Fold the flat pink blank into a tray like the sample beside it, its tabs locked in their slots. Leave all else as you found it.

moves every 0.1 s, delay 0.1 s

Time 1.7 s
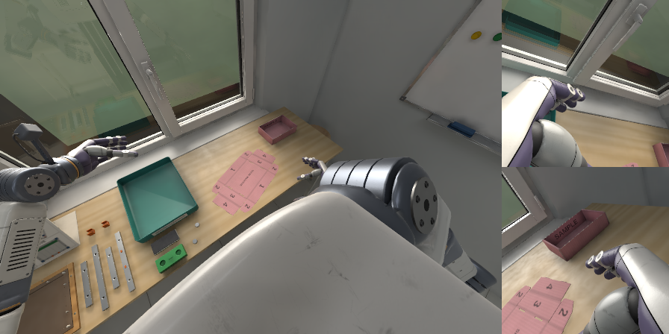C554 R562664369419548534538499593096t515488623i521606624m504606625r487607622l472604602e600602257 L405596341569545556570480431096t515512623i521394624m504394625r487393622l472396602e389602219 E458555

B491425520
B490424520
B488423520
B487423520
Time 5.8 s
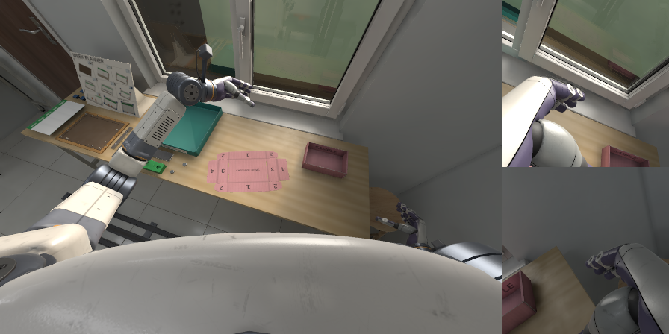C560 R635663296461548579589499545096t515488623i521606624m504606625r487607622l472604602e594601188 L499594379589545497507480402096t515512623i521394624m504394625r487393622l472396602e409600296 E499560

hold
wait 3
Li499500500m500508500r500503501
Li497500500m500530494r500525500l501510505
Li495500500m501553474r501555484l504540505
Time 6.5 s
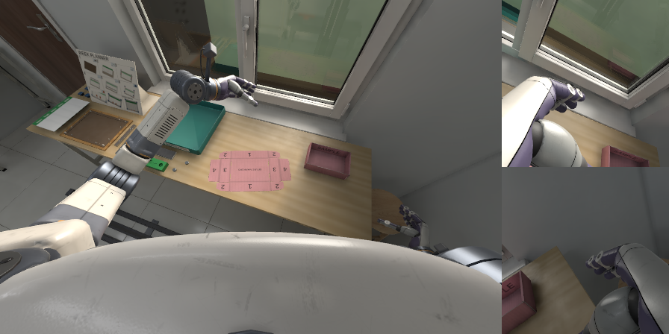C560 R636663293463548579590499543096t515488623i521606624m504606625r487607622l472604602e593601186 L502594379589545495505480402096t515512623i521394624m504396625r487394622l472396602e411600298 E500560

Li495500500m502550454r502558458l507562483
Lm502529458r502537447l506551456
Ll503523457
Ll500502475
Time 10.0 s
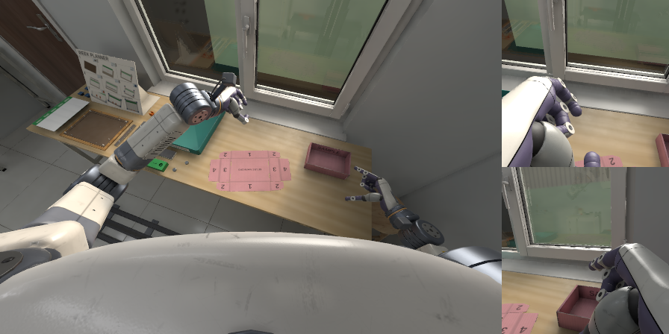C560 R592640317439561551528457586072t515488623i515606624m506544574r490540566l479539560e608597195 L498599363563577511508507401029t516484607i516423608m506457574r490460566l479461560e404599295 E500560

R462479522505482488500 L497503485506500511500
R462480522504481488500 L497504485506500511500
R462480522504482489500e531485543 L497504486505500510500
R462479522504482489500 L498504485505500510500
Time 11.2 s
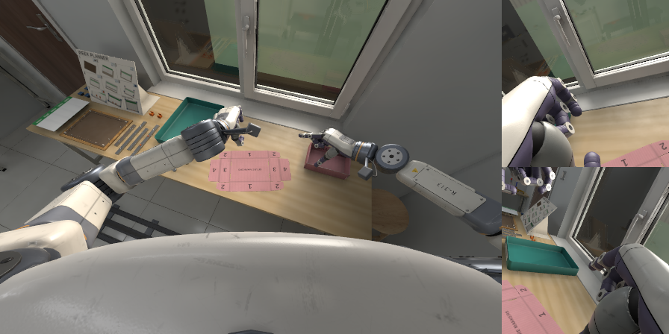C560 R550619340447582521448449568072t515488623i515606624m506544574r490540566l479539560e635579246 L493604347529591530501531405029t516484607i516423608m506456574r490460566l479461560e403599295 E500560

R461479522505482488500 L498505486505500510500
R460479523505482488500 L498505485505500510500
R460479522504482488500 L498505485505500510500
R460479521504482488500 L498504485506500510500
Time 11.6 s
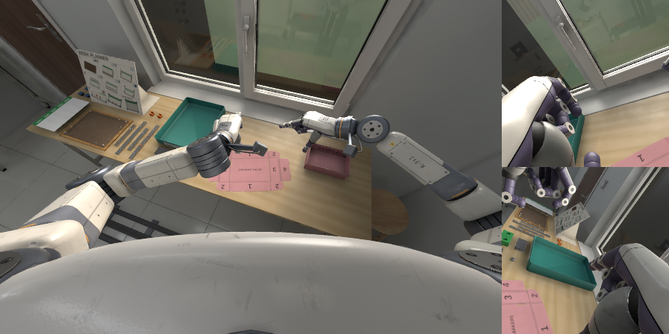C560 R535612348456589514426455550072t515488623i515606624m506544574r490540566l479539560e628586265 L492606341517591537497538407029t516484607i516423608m506456574r490460566l479461560e404600295 E500560

R461479521505482488500 L497505485506500511500
R464481519505483490500 L497504486505500510500
R477488511503490494500 L498503492
hold
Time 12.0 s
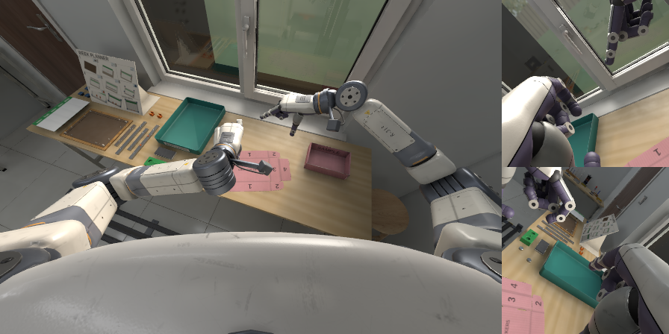C560 R522605355467594510411465529072t515488623i515606624m506544574r490540566l479539560e615588286 L491607336505590543492544410029t516484607i516423608m506456574r490460566l479461560e407601295 E500560

L501500499
R502500499500500500500
hold
hold
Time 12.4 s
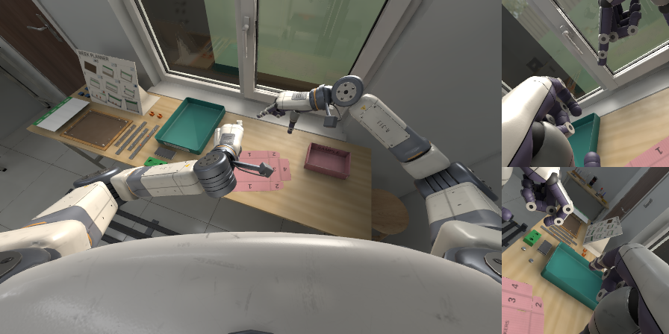C560 R521604356468594510410466528072t515488623i515606624m506544574r490540566l479539560e613588289 L491607336504590543491544410029t516484607i516423608m506456574r490460566l479461560e407601295 E500560

hold
hold
hold
R500503500 L500502500
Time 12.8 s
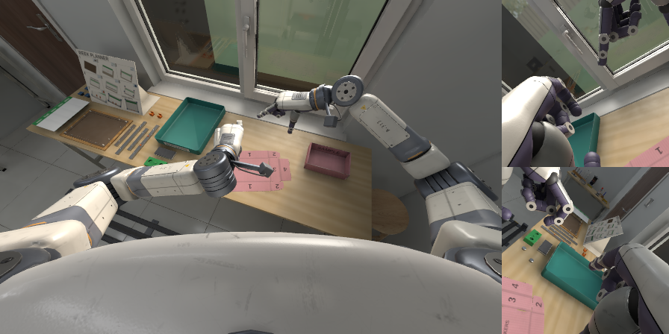C560 R521604356468594510410466528072t515488623i515606624m506544574r490540566l479539560e613588289 L491607336505590543491544410029t516484607i516423608m506456574r490460566l479461560e407601295 E500560

R500507500e500508500 L500507500e500506502
R500513500e500514500 L500513500e500512502
R500517500e500519500 L500518500e501518502
R500520501e500521500 L500520501e501521500
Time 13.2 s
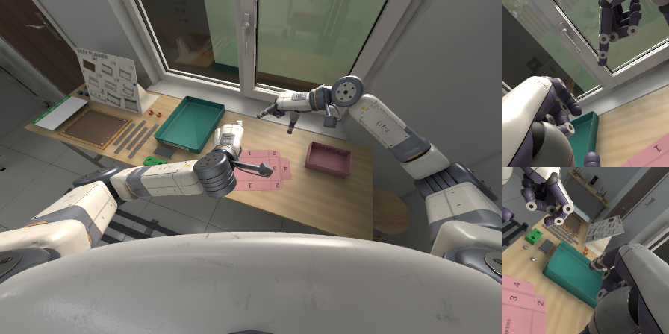C560 R521604356468594510410466528072t515488623i515606624m506544574r490540566l479539560e613587289 L491607336504590543491543410029t516484607i516423608m506456574r490460566l479461560e407600295 E500560

R500525500e500524500 L500525500e500524499
R500530500e500526499 L500529500e499526498
R500529500e500526499 L500529500e499526498
R500528500e500526499 L500528500e500526498
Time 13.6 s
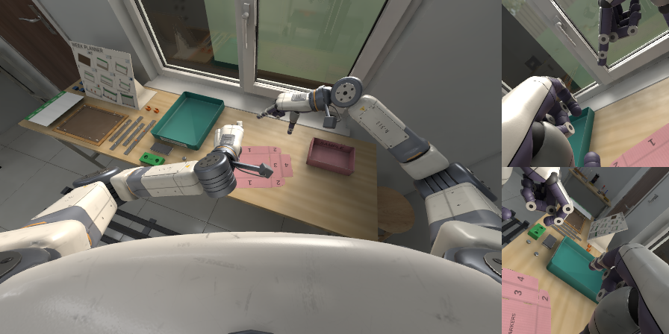C560 R521605356468594510410466528072t515488623i515606624m506544574r490540566l479539560e613587289 L491608336504590543491544410029t516484607i516423608m506456574r490460566l479461560e407600295 E500560

R500525500e500525500 L500526500e500525499
R500525500e500525500 L500525500e500525500
R500524500e500524500 L500524500e500524500
R500523500e500524500 L500523500e500524501
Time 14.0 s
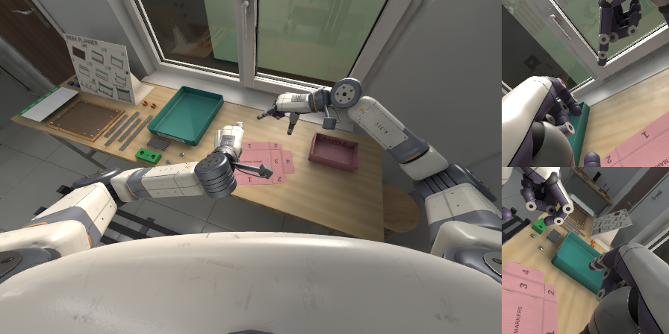C560 R521606356468594510410466528072t515488623i515606624m506544574r490540566l479539560e613587289 L491609336505590543491544410029t516484607i516423608m506456574r490460566l479461560e406600295 E500560

R500523500e500524500 L500524500e500524500
R500523500e500524500 L500523500e500524501
R500524500e500524500 L500525500e500524500
R500524500e500524500 L500524500e500524501
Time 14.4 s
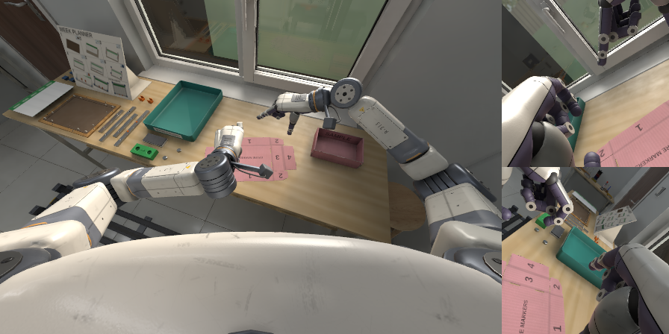C560 R521606356468594510410466528072t515488623i515606624m506544574r490540566l479539560e613587289 L491609336504590543491544410029t516484607i516423608m506456574r490460566l479461560e406600295 E500560

R500524500e500524500 L500524500e500524500
R500524500e500524500 L500523500e501524500
R500524500e500524500 L500524500e500524500
R500525500e500525500 L500525500e500525500
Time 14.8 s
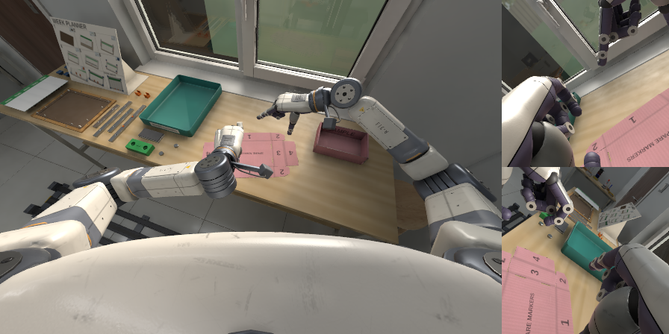C560 R521606356468594510410466528072t515488623i515606624m506544574r490540566l479539560e613587289 L491609336504590543491544410029t516484607i516423608m506456574r490460566l479461560e406600295 E500560

R500525500e500525500 L500525500e500525500
R500525500e500525500 L500525500e500525500
R500524500e500524500 L500524500e500524500
R500523500e500524500 L500523500e500524500
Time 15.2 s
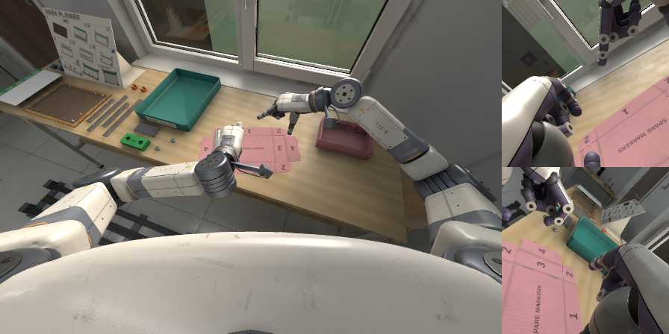C560 R521606356468594510410466528072t515488623i515606624m506544574r490540566l479539560e613587289 L491609336505590543491544410029t516484607i516423608m506456574r490460566l479461560e406600295 E500560

R500523500e500523500 L500523500e500524500
R500523500e500524500 L500524500e500524500
R500524500e500524500 L500524500e500524500
R500524500e500524500 L500524500e500524501
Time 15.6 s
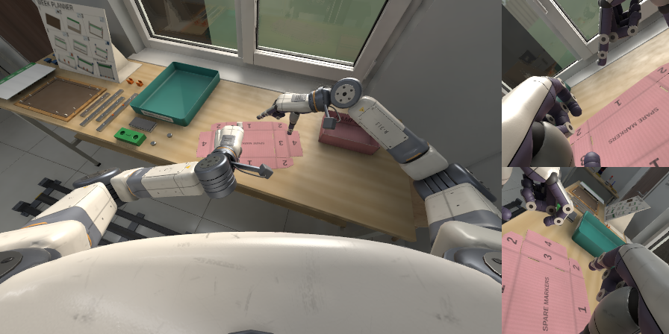C560 R521606356468594510410466528072t515488623i515606624m506544574r490540566l479539560e613587289 L491609336505590543491544410029t516484607i516423608m506456574r490460566l479461560e406600295 E500560

R500523500e500524500 L500523500e501524501
R500521500e500523501 L500521500e501523502
R500517500e500520502 L500517500e502521503
R500512500e500515501 L500512500e501515503
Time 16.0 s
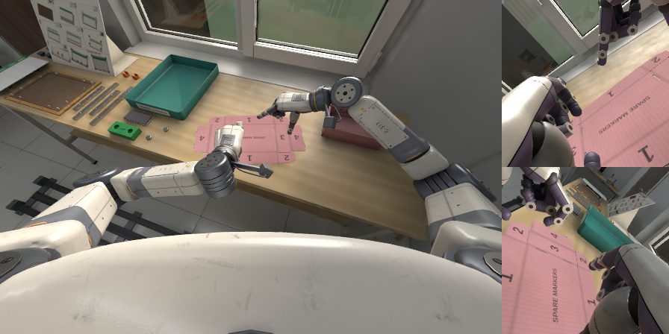C560 R521605356468594510410466528072t515488623i515606624m506544574r490540566l479539560e613588289 L491608336504590543491543410029t516484607i516423608m506456574r490460566l479461560e407601295 E500560

R500507500 L500506500e501508501
L500502500
hold
hold
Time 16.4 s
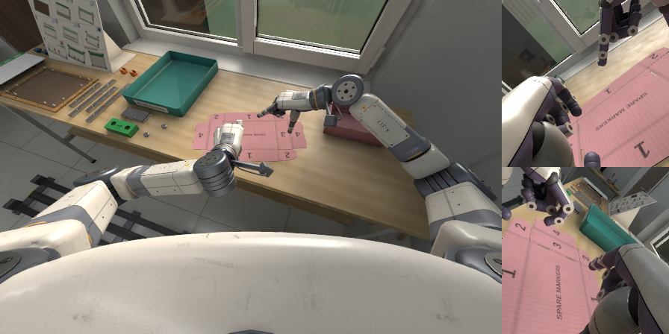C560 R521604356468594510410466528072t515488623i515606624m506544574r490540566l479539560e613588289 L491607336505590543491544410029t516484607i516423608m506456574r490460566l479461560e407601296 E500560

hold
R493511503499495494500 L500509500493498501500
R487522505498490488500 L500518499486496501500
R482529506497486483500 L500524499481495501500
R484529506497486483500 L499524499481494501500
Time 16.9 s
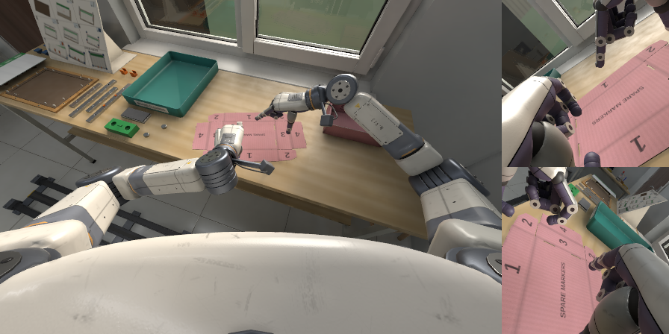C560 R519608357473596508407472523072t515488623i515606624m506544574r490540566l479539560e609588293 L491610336503593536493536407029t516484607i516423608m506456574r490460566l479461560e408602296 E500560

R487526504498486483500 L500523498481495501500
R490524503498486483500 L500522498482495501500e510505501
R494523502499489486500 L500515499487497500500
R496522501499493491500
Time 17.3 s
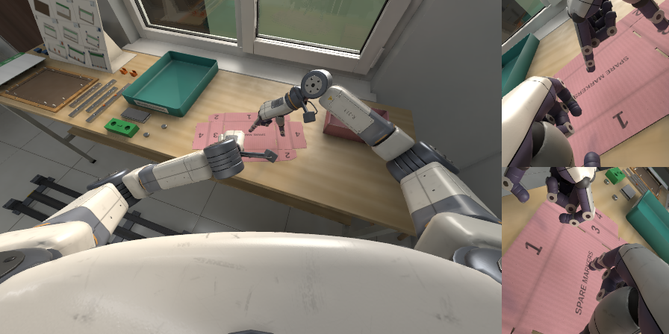C560 R515618358495600501400494506072t515488623i515606624m506544574r490540566l479539560e599586303 L491619334500599512499512401029t516484607i516423608m506456574r490460566l479461560e413604295 E500560

R499521500499496495500
R500517500
R500512500
hold
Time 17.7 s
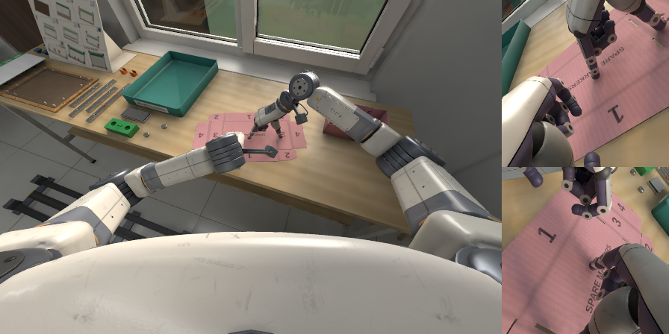C560 R514624359503600500400503499072t515488623i515607623m506544574r490540566l479539560e594586306 L490621334500600507501507400029t516484607i516423608m506456574r490460566l479461560e413605296 E500560

hold
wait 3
Ri501498501
L499502503
Rt500502501
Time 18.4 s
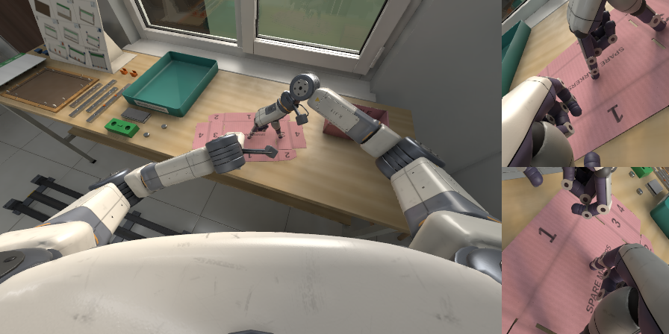C560 R514625359501600500400501498073t515487623i515606623m506544574r490540566l479539560e594586306 L490621334500600507501507400029t516484607i516423608m506456574r490460566l479461560e413605296 E500560

hold
hold
R500515499500499497500 L498510503
R499519498500498497500 L497519504
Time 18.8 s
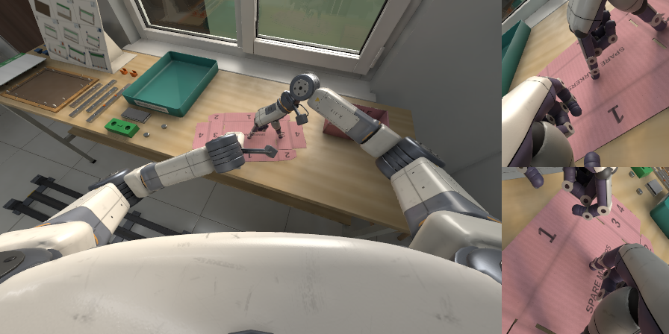C560 R514625359501600500400501498073t515487623i515606624m506544574r490540566l479539560e594586306 L490621334500600507501507400029t516484607i516423608m506456574r490460566l479461560e413605296 E500560

R499520498499498497500 L497522504
Rt500503501 L499517504500500500500
R500520499i503499501 L500512505
Rt499505502 L500509508
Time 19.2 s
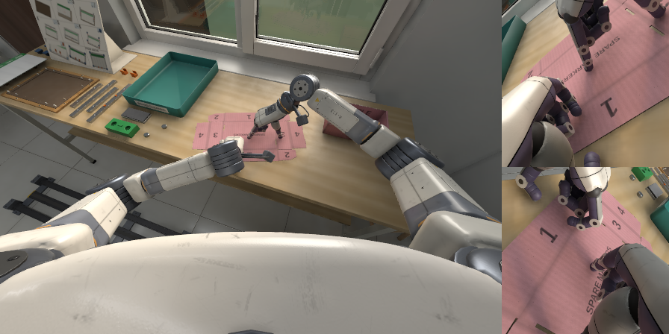C560 R513625359500600501400500497074t516486622i514605624m506544574r490540566l479539560e594587307 L490628336500600507501507400029t516484607i516423608m506456574r490460566l479461560e411606294 E500560

L499506514
Ri504499501 L499506521
Rt499505502 L499506519
Rt499506502 L499505512
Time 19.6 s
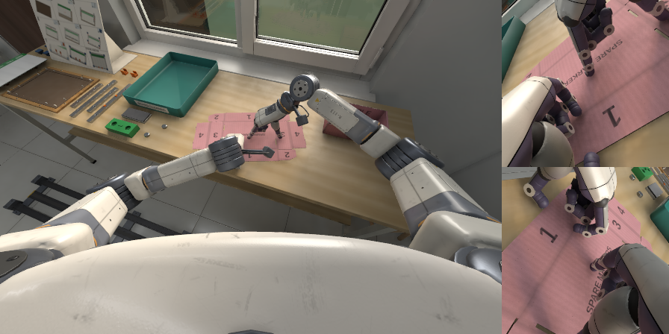C560 R513625360500600502400500497073t515486622i514605624m506544574r490540566l479539560e594587307 L490628339500600507501507400029t516484607i516423608m506456574r490460566l479461560e411606295 E500560

Ri505499501 L499503509501499500500t500497499
Rt500506502 L499501508502499500500
L499499508504499500500t500496498e498496503
Rt500507502 L499497508504500500500t500495498e497496503
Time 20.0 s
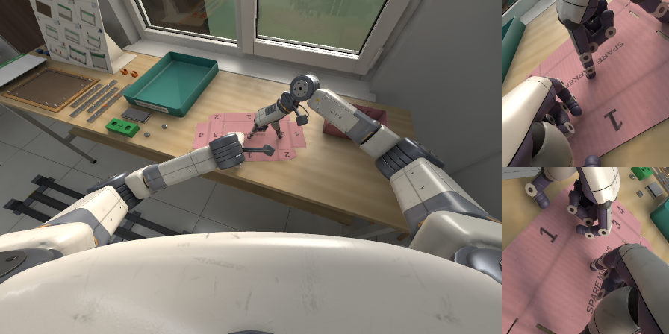C560 R513625360500600502400500497073t515486623i514606624m506544574r490540566l479539560e594587307 L490627340500600508501508400032t516487608i516423608m506456574r490460566l479461560e412606295 E500560

Ri506499501 L499495509505500500500t500494498
L499493509506500500500t500494497
L499490509507500500500t500493496
Rt499507502 L500489510507499500500
